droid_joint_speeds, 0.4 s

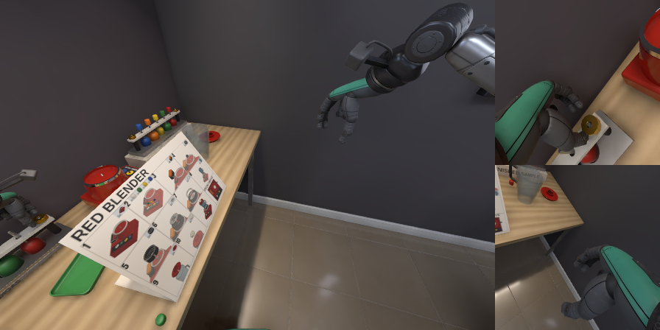R joints 86 61 -57 110 77 -84 31, 497 -218 367, -1 1 -100, 97 26 -1, 63, tips 15 7 125, 24 85 125, 6 85 125, -10 40 66, -22 39 59. L joints -6 60 23 82 37 -66 37, 410 681 109, 1 0 -100, -61 -80 0, 38, tips 11 -19 125, 23 -73 125, 7 -72 126, -9 -41 66, -22 -39 60. Torso joints 319. Base. Head 0 36. Camera 111 0 566, 78 0 -63, 0 -100 0

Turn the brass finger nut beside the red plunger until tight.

[0.00, -0.02, -0.01, -0.02, -0.01, 0.00, -0.01, 0.35, 0.000, 0.000, 0.000, 0.000, 0.000, 0.000, 0.000, 0.000, 0.000, 0.000, 0.000, 0.000, 0.000, 0.000, 0.000, 0.90, -0.16, -0.68, -0.33, -0.75, -0.88, 1.31, 0.63, 0.008, -0.004, -0.002, 0.000, 0.000, 0.000, 0.000, 0.000, 0.000, 0.000, 0.000, 0.000, 0.000, 0.000, 0.000, 0.000, -0.001, 0.000, 0.002, 0.00, 0.00]
